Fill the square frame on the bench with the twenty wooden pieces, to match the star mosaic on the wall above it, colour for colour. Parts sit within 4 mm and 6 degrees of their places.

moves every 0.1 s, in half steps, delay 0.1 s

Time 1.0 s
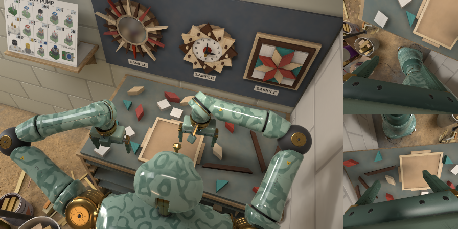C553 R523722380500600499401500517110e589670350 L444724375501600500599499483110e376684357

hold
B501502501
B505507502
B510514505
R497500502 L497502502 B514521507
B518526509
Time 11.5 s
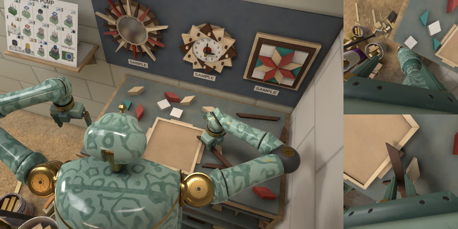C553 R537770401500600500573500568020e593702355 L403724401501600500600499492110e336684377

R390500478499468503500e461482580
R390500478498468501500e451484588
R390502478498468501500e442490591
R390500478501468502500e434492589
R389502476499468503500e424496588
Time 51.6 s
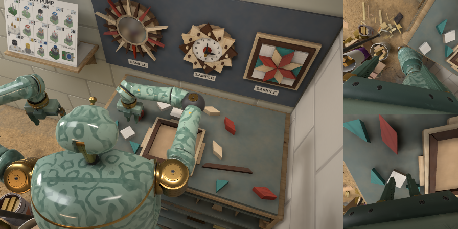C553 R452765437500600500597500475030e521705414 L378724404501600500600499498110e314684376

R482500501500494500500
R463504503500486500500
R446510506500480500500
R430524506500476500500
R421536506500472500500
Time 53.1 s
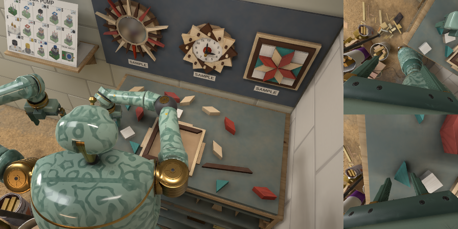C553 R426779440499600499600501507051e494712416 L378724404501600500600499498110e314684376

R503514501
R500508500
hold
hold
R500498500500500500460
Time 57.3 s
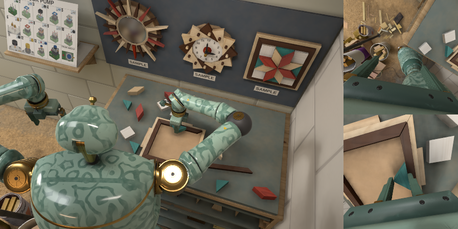C553 R507775432500600499531501595037e561701387 L379724404501600500600499498110e314684376

R501520502
R501514502
R500506500
hold
hold
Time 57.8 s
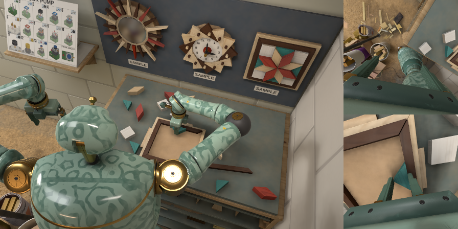C553 R507778433500600500532500595037e561702388 L379724404501600500600499498110e314684376

hold
R500500500500500500510
hold
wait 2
R501494497
R499484498
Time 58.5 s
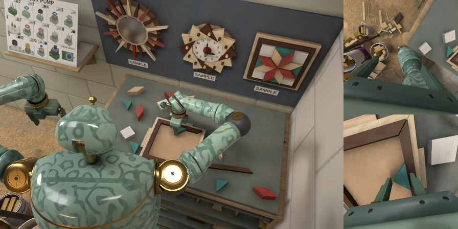C553 R507777432500600499531501595047e561702388 L379724404501600500600499498110e314684376

R494474497500502500500
R482466492500508500500
R463470484502518499500
R445484476500526500500
R432496470500532500503
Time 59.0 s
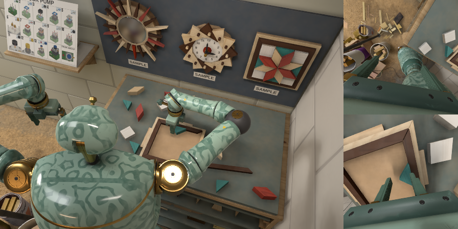C553 R500771430500600500542500591047e558700390 L379724404501600500600499498110e314684376

R424500468500534500500
R423500466501536502500
R423498466501536502500
R423498466500536500500
R421500467498536501500
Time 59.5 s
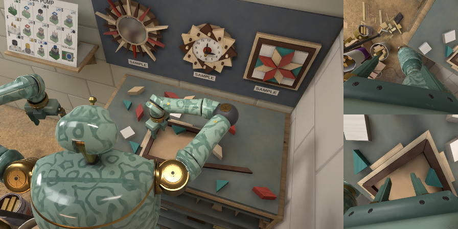C553 R480771421500600500569499572050e548702400 L379724404501600500600499498110e314684376

R421502467499538503500
R423504466501536502500
R428512468500534500500
R437524471500530500500
R454530480501522502500
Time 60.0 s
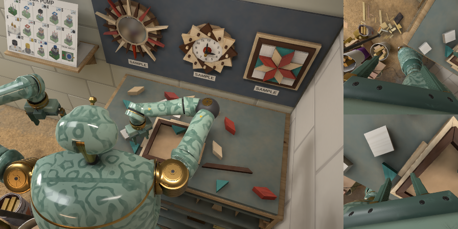C553 R460774413500600500588500547050e532708410 L378724404501600500600499498110e314684376

R472526488501512502500
R487516494498506501500
R496506498
hold
hold
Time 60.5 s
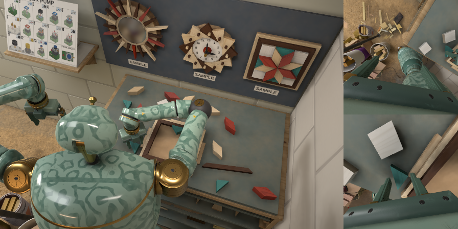C553 R457778411500600499591500541050e528711412 L378724404501600500600499498110e314684376

R502508499
R502516499
R502514499
R500508500
R499502498503500501500
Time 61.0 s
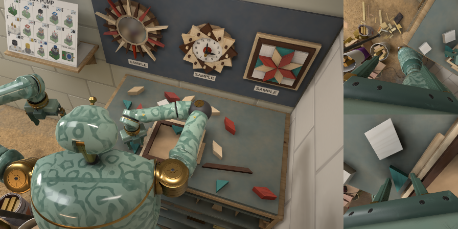C553 R457781411500600499591501541050e528713411 L379724404501600500600499498110e314684376

hold
R502500499500500500500
R500500500500500500460
R500500500500500500460
R499498498500500500462
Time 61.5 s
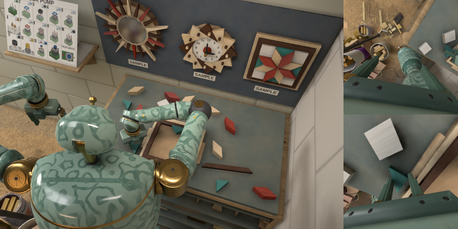C553 R457781411499600500591500541037e528713411 L378724404501600500600499498110e314684376

hold
hold
R502490499
R502476499
R505462501500504500500
R512454505500510500500
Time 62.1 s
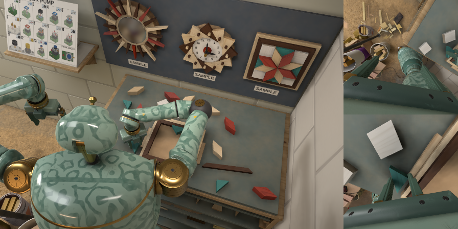C553 R457776411499600500591500540037e529710411 L378724404501600500600499498110e314684376

R525464507500520500500
R537480511500528500500
R545492513500534500500
R547496514499536498500
R547498514499538498500
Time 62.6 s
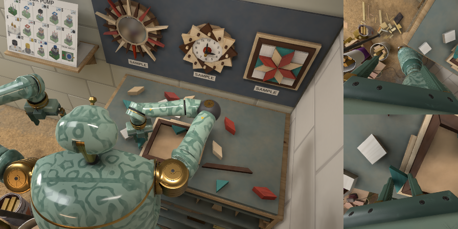C553 R468771415500600500599500513037e538708407 L379724404501600500600499498110e314684376

R547500514500538500500
R547500514500536500500
R547498514500536500500
R546500515500536500500
R542502513500532500500
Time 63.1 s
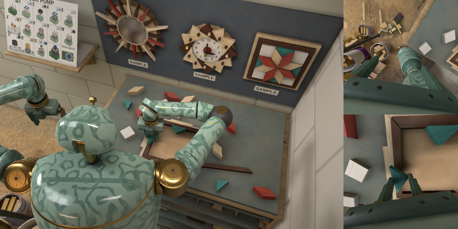C553 R479771418499600500598501482037e549709400 L379724404501600500600499498110e314684376

R531506510500524500500
R520510507502516499500
R510508501501508497500
hold
R500500500500500500500
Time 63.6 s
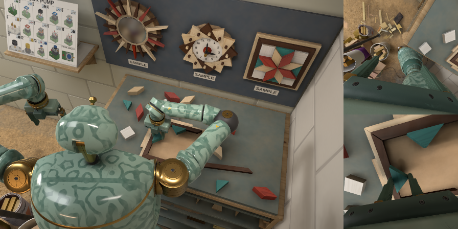C553 R484773420500600500595500469037e552711397 L379724404501600500600499498110e314684376

hold
hold
R500502500
R500504500
R500508500
R498512501
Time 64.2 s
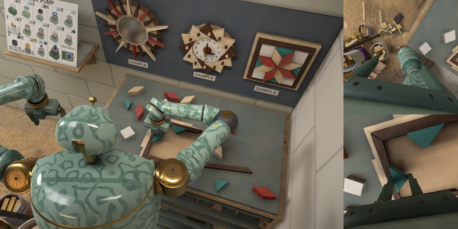C553 R484774420500600500595500469037e552711397 L379724404501600500600499498110e314684376

R496516500
R496518500499500503500
R497514499
R499506498500500500500e497498502
R499502498e498492504
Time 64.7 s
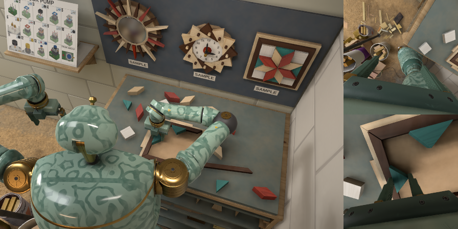C553 R483778420499600500595501469037e552713397 L379724404501600500600499498110e314684376

hold
hold
hold
R500500500500500500510 L495506503
R500498500 L489516509
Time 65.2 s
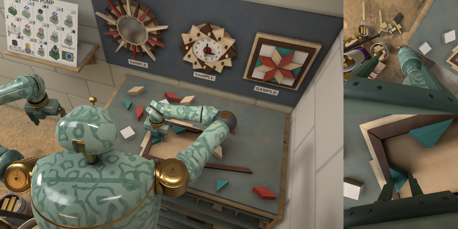C553 R483778420499600500595500469040e551713398 L378724404501600500600499498110e313684376

R500490500 L479530516
R497478499 L468542525
R485472495500502500500 L456558537
R470474492500504500500 L449570543
R447484489500506500500 L444576546
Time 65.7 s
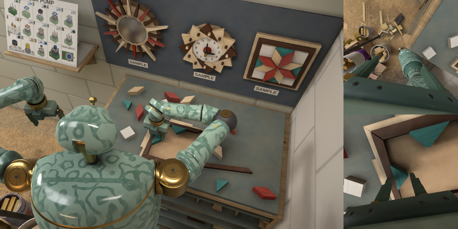C553 R480773420500600500595500468047e550710399 L369737412501600499600499498110e309694373

R427494485500508500520 L444576546
R410498480500510500500 L450566541503500501500
R400498479500510500500 L461552532
R397500478500512500500 L474536522
R397500478500512500500 L485520513
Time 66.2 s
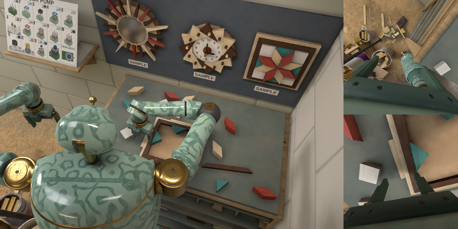C553 R457772415500600500591500459067e529713411 L357753422500600499600499499110e307703370

R396500477501512502500 L494508506
R396498477501512502500
R399500477501512502500
R399502477501510502500
R410514480499510503500
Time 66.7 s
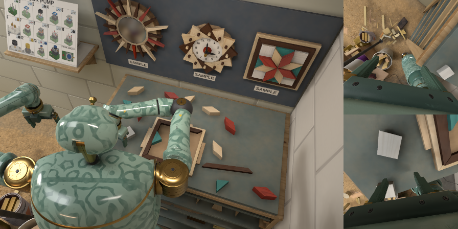C553 R429773409500600500586500449067e501716417 L356755423500600500600500499110e307703370

R427524485501508502500
R450526490500506500500
R468520493
R485510497501502502500
hold
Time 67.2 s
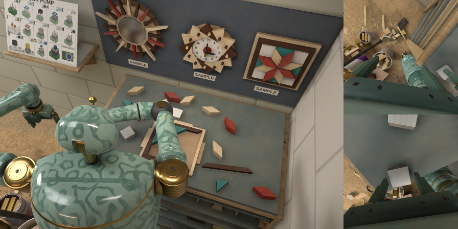C553 R417778407500600499584499445067e489720415 L356755423500600500600500499110e307703370

hold
R503500501
hold
hold
hold
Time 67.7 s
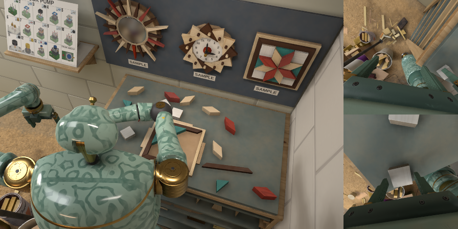C553 R417778407500600500584500445067e489720415 L356755423500600500600500499110e307703370

R502500499
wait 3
R499508498
R499516498
R499514498
R500506500
hold
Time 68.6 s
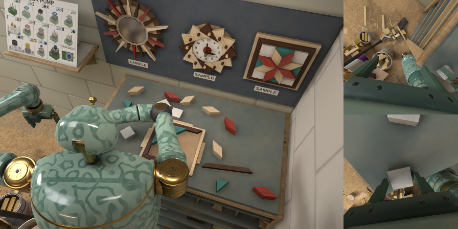C553 R417781407500600500584500445067e489721415 L356755423500600500600500499110e307703370

hold
R502500499498498501460
R502500499498498501460
R500500500500500500460
R499500498500500500490
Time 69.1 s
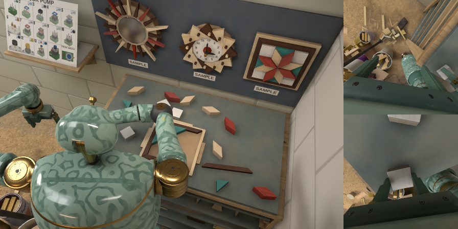C553 R417781407499600499584500446054e489722415 L356755423500600500600500499110e307703370

R502498499500500500490
R503488498500500500490
R508476498
R524456498500498500500
R547442498500494500500
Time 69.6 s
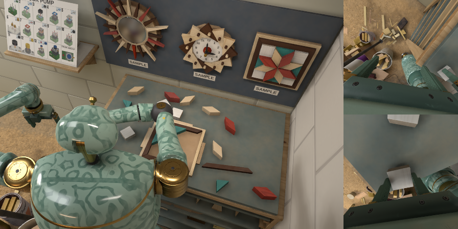C553 R419776407499600500584500446054e492719416 L356755423500600500600500499110e307703370

R574450497499490498500
R594466494499490498500
R605482495499488498500
R610494494499488498500
R612500493499486498500
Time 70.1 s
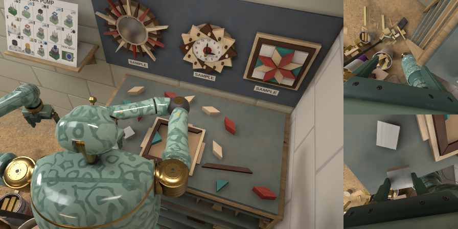C553 R440768406499600500589501454054e515712415 L356755423500600500600500499110e307703370

R613500492499486498500
R614500494500486500500
R612500493500488500500
R600504493499488498500
R585508495501490497500
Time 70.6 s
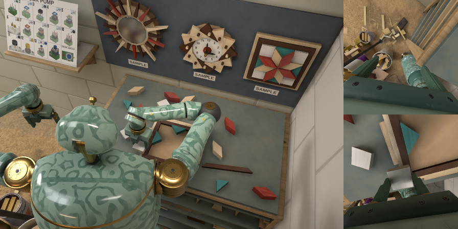C553 R472768404499600500594501466054e545710403 L356754423500600500600500499110e307703370

R561514497501494497500
R537516497499496498500
R518510499
R504504500
hold
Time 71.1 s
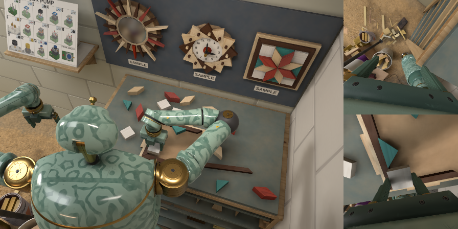C553 R481771404500600499595500469054e553710396 L356755423500600500600500499110e307703370

hold
R499500498
R499504498
R499508498
R500510500
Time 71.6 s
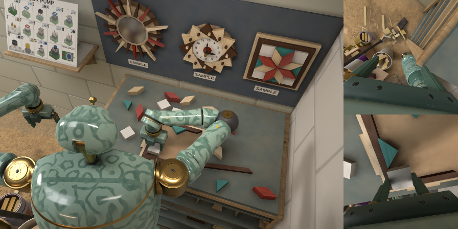C553 R481772404500600499595500469054e552711397 L356755423500600500600500499110e307703370

R500512500
R500516500503500501500
R498520497
R495520496
R496514498
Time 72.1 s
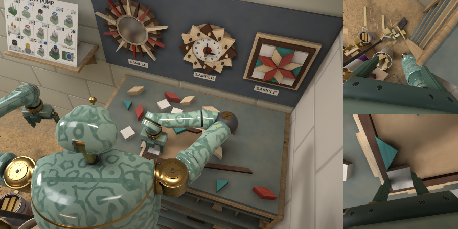C553 R480776403500600500595501469054e552714397 L356755423500600500600500499110e307703370

R499506498
hold
hold
R500500500500500500510
hold
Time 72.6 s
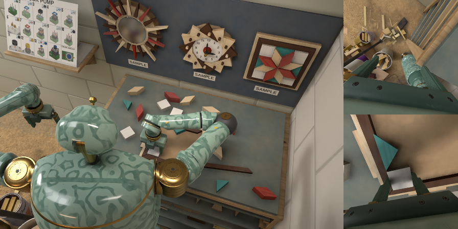C553 R480778403500600500595500469064e552714397 L356755423500600500600500499110e307703370

hold
hold
R499494498
R499482498
R493476504500504500500
R482474513498510501500
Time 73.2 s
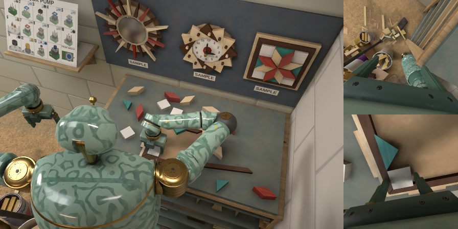C553 R479775404500600500595501468064e551713398 L356754423500600500600500499110e307703370

R463480528500518500500
R446490543500528500500
R434498550500534500503
R430500554500538500500
R428498555500538500500
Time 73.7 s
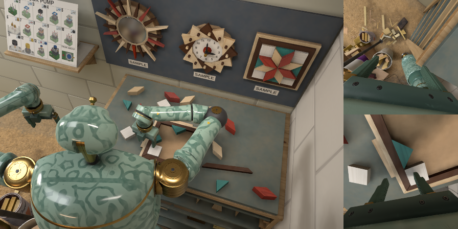C553 R465773415500600500583500445067e537714407 L356755423500600500600500499110e307703370

R426500556501538502500
R427506554501538502500
R432518551501536502500
R448526542502528499500
R466526529502518499500
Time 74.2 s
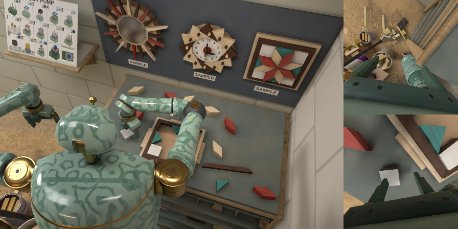C553 R448776428500600499562499421067e518718414 L356755423500600500600500499110e307703370

R481518515501510502500
hold
R498502501
hold
hold
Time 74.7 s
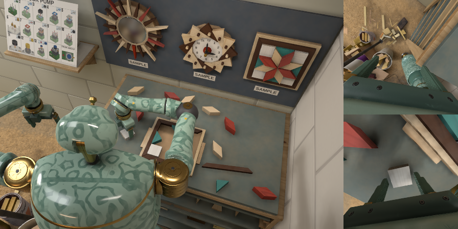C553 R445778430499600499558500419067e516720414 L356755423500600500600500499110e307703370

R502498499
R502500499
R502508499
R499516498502502499500
R499512498
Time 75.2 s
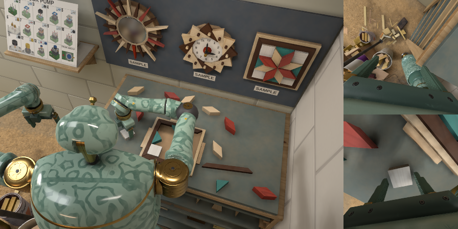C553 R445780430500600500558500418067e516721414 L356755423500600500600500499110e307703370

R499506498500500500500
hold
R502500499
R502498499500500500460
R500498500500500500460
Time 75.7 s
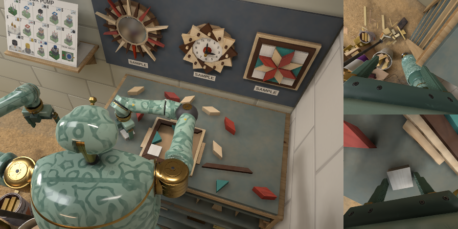C553 R445781430500600500558500418065e516722414 L356755423500600500600500499110e307703370

R500498500500500500460
R499500498500500500490
R501498497500500500490
R503488498500500500490
R507476500500498500500
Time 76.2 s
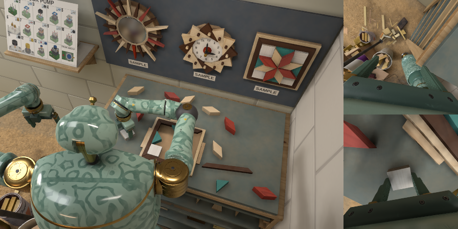C553 R445780430500600500558500418054e516721414 L356755423500600500600500499110e307703370

R524458502500490500500
R541442504500482500500
R566446506500474500500
R583462508500468500500
R593480509500464500500
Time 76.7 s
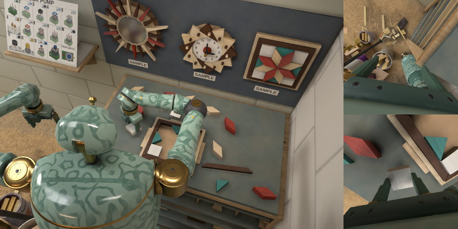C553 R458769432499600500572501431054e528712411 L356755423500600500600500499110e307703370

R594492511499464498500
R594498511499464498500
R593500509499462498500
R587506507500466500500
R576510507500470500500
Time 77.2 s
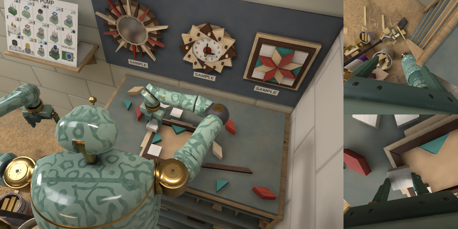C553 R485769435499600500592501461054e547708401 L356755423500600500600500499110e307703370

R554514506499478498500
R533516504502486499500
R514512501502494499500
hold
hold
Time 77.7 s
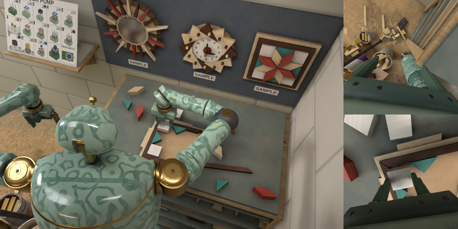C553 R491771435500600500595500469054e552709397 L356755423500600500600500499110e307703370

R500498500
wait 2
R500500500
R500504500
R500508500
R502510499
R501512497
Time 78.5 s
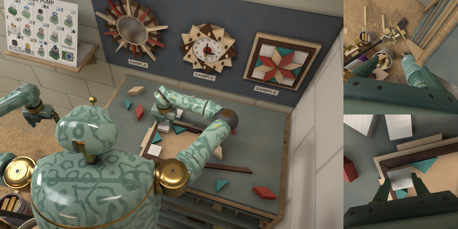C553 R491773436500600500595500469054e552710397 L356755423500600500600500499110e307703370

R499516498
R498520501
R498522504
R498514504
R498506501
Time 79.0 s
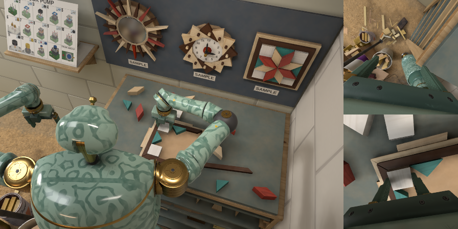C553 R491778436500600500595500469054e551712398 L356755423500600500600500499110e307703370

hold
hold
hold
R502500499500500500510
hold
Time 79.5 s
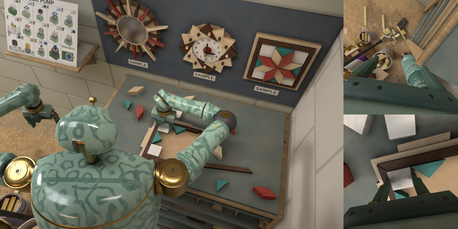C553 R491778436500600500595500469064e551712398 L356755423500600500600500499110e307703370

hold
R500498500
R500492500
R499482498
R499474498
R500468500
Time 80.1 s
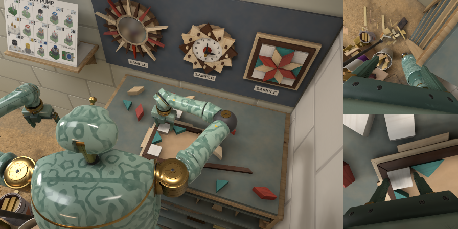C553 R491776436500600500595500469064e551711398 L356755423500600500600500499110e307703370

R500474500
R499486498
R500496500500500500487
R501498502
R509500511502502499500
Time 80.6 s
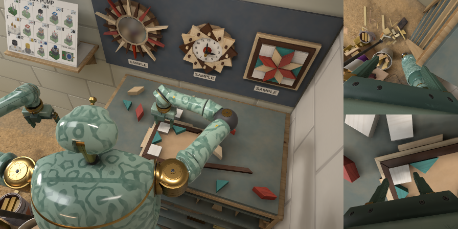C553 R491772436500600500595500469051e552709398 L356755423500600500600500499110e307703370

R518500527503506498500
R532498548506508499500
R544498569508512498500
R555498584510516497500
R559500591511516496500
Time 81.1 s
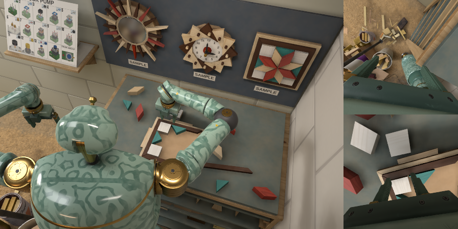C553 R498772448501600504592500462051e551709398 L356754423500600500600500499110e307703370

R561498594510516494500
R562498596510516494500
R561498594510516494500
R558500589510516494500
R551498577510514494500
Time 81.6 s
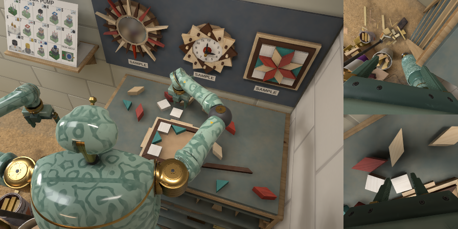C553 R516772475508599512585500447051e543709404 L356755423500600500600500499110e307703370

R538498559509510495500
R524498537507506496500
R511498519
R504498507502502499500
hold
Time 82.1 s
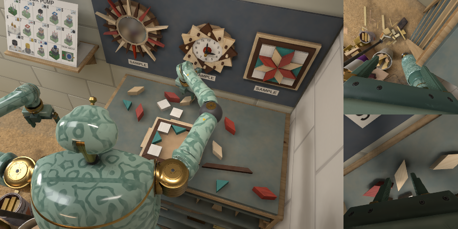C553 R522772485511598516582500443051e538710407 L356755423500600500600500499110e307703370

R500504500
R499512498
R499518498
R502520499
R500516500
